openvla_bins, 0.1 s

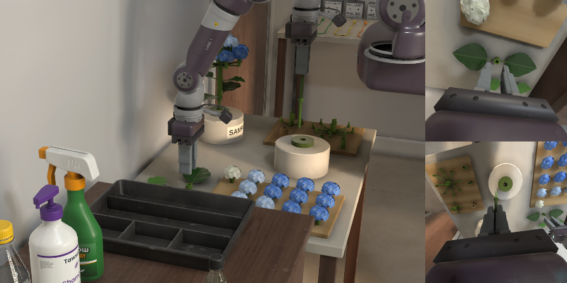R 226 -184 1746, -1 93 37, -30 35 -89, 7. L -58 59 1646, -2 93 37, -30 35 -89, 24. Base. Camera 1446, 2 -93 -37

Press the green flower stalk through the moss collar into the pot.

128 128 128 128 128 128 0 128 128 128 128 128 128 65 128 128 128
